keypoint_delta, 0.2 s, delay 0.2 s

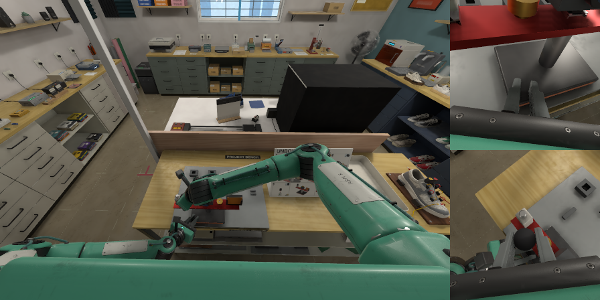R -180 624 295, -50 82 29, 52 1 86, 31. L -156 808 269, 37 55 75, 89 1 -45, 14. Base. Head 1 47. Camera 850, 0 73 68, 100 0 0

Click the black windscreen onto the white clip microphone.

R485502510515499526483498473 L500511500498505497498505497 B500500500 E500500
